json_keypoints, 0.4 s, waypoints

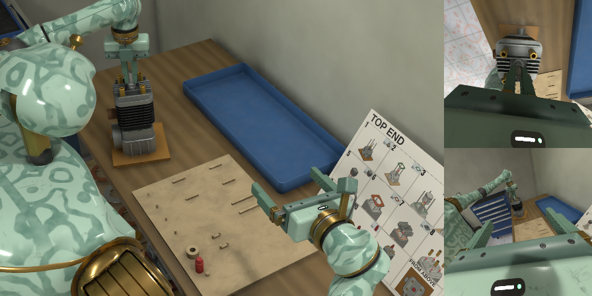R 423 -200 389, 24 97 -7, 97 -24 -9, 110. L 513 470 238, 0 1 -100, 80 -60 0, 10. Base. Camera -153 -722 1109, 49 59 -64, 77 -64 -1
{"right": {"points": [394.7, -315.9, 397.5, 360.2, -183.9, 394.7, 485.8, -215.3, 383.5]}, "left": {"points": [512.3, 468.9, 358.0, 524.8, 460.8, 238.0, 500.5, 479.1, 238.1]}, "base": [0.0, 0.0, 0.000]}

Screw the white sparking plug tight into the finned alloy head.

{"right": {"points": [395.6, -316.5, 397.0, 360.2, -184.7, 394.5, 486.0, -215.2, 383.1]}, "left": {"points": [514.0, 470.5, 358.3, 513.6, 456.5, 238.3, 514.5, 484.5, 238.3]}, "base": [0.1, -1.0, 0.000]}
